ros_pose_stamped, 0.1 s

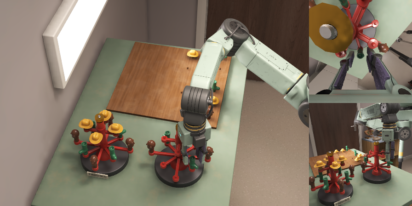R 554 283 119, -1 0 -100, -77 -64 1, 35. Base. Camera 300 1208 1320, 26 -65 -71, -93 -36 -2
pose: {position: {x: 0.5544, y: 0.2826, z: 0.1191}, orientation: {x: 0.906, y: -0.423, z: -0.002, w: 0.002}}
gripper: {position: 0.0346}
base: {forward: 0.0000, left: 0.0000, turn_left: 0.000}

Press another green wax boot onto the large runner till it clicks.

pose: {position: {x: 0.5522, y: 0.2828, z: 0.1261}, orientation: {x: 0.906, y: -0.423, z: -0.002, w: 0.003}}
base: {forward: -0.0001, left: -0.0001, turn_left: 0.000}
